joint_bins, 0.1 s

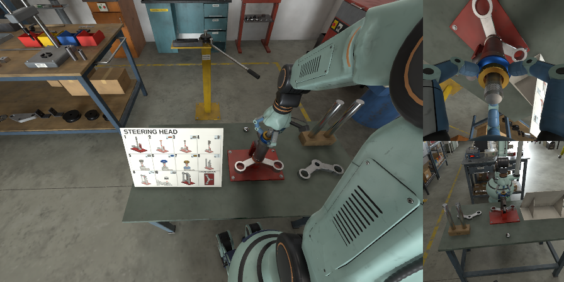R joints 18 3 119 3 50 -117, 352 -116 250, 0 0 -100, -12 99 0, 47, tips 0 -31 132, 28 15 132, -27 16 132. Torso joints 255. Base. Camera 45 192 734, 57 -14 -81, -24 -97 0

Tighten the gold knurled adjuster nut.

128 128 128 128 128 85 76 128 129 128 126 127 128 130 127 128 128 128 128 128
